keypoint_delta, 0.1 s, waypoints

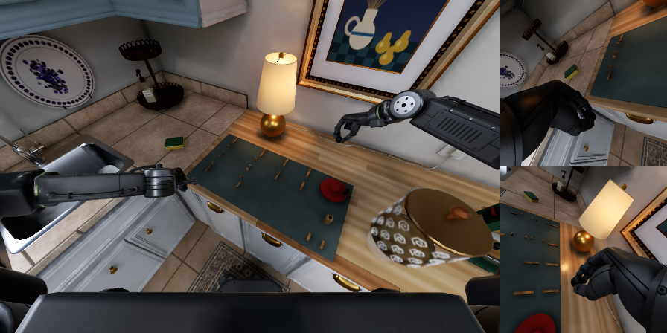R 314 399 442, -14 99 -6, -43 -1 90, 9, tips 12 28 105, 20 52 106, 6 47 105, -8 36 47, -18 35 43. L -247 520 321, 0 100 1, 34 1 -94, 11, tips 12 -26 104, 20 -50 106, 4 -49 105, -8 -35 48, -18 -35 43. Base. Head 0 52. Camera 662, -1 78 62, 100 1 0

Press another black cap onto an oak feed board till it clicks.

R506496502497500508505500491t503517494i498487495m499496498r500499501l501499501 L500499498495500508503500487t502485495i498511496m500506497r500501501l500501500 B500500500 E499500
